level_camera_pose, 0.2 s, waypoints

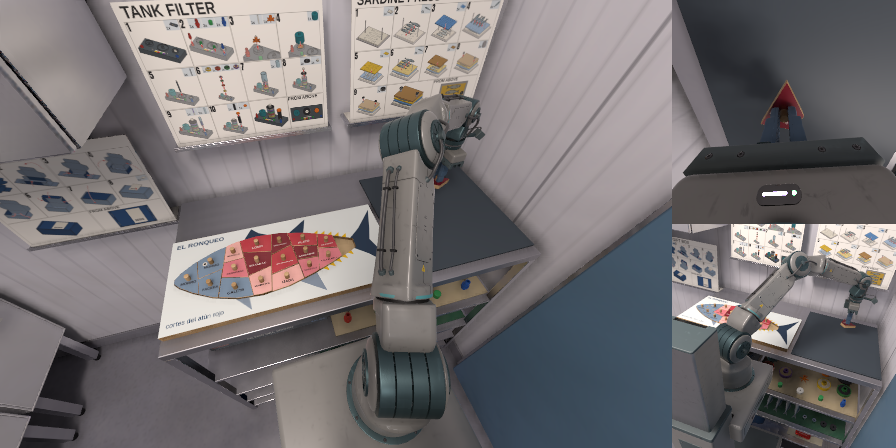R 342 555 698, 0 100 0, 31 0 -95, 12. Base. Head -17 49. Camera 641, 0 75 66, 100 0 0
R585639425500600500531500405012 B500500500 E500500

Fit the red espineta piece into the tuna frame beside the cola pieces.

R568636412500600500573500431000 E498499
